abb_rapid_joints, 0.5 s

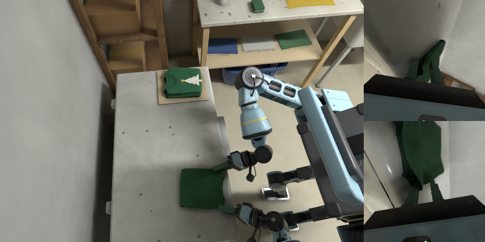R joints 143 27 -116 132 -148 84 24, 533 -83 881, 86 6 -50, 50 4 86, 28. L joints 137 44 -111 134 23 -59 2, 535 85 879, 78 -39 -50, 45 -21 87, 28. Torso joints 287. Base. Camera 691 236 1940, -2 -48 -88, -100 9 -3
T_ROB_R: MoveAbsJ [143.4,26.8,-115.8,132.5,-147.9,84.2,23.7], vmax, fine, tool0;
T_ROB_R: g_MoveTo 27.8;
T_ROB_L: MoveAbsJ [136.7,43.6,-111.5,134.3,22.9,-59.1,1.8], vmax, fine, tool0;
T_ROB_L: g_MoveTo 28.3;
Set_torso [286.6];
Set_base [0.0,0.0,0.0];

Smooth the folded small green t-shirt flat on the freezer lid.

T_ROB_R: MoveAbsJ [144.1,26.9,-116.3,137.0,-147.8,87.5,26.3], vmax, fine, tool0;
T_ROB_R: g_MoveTo 27.9;
T_ROB_L: MoveAbsJ [136.6,45.3,-111.2,139.0,22.2,-62.2,2.5], vmax, fine, tool0;
Set_base [-0.2,0.0,0.0];
